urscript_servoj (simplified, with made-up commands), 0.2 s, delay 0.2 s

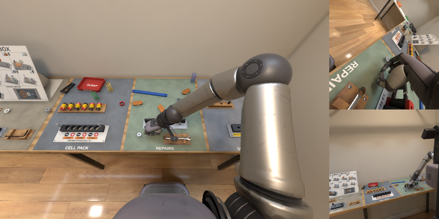R joints 117 12 32 113 30 -7 -115, 375 58 24, 0 0 -100, 0 100 0, 1, tips 14 27 90, 16 46 92, 5 37 55, -8 36 48. Torso joints 782. Base. Head 0 56. Camera 122 -1 621, 56 0 -83, 0 -100 0
servoj([2.0450, 0.2064, 0.5561, 1.9683, 0.5291, -0.1225, -2.0075])
rq_move(251)
set_thumb([0.014, 0.027, 0.090])
set_index([0.016, 0.046, 0.092])
set_middle([0.005, 0.037, 0.055])
set_ring([-0.008, 0.036, 0.048])
set_torso([0.782])
set_base([0.000, 0.000, 0.0000])
set_head([0.0011, 0.9761])

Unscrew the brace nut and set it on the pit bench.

servoj([1.9508, 0.2170, 0.5710, 1.9274, 0.4991, -0.0856, -2.0337])
rq_move(255)
set_thumb([0.014, 0.031, 0.088])
set_index([0.017, 0.042, 0.089])
set_head([-0.0004, 0.9737])
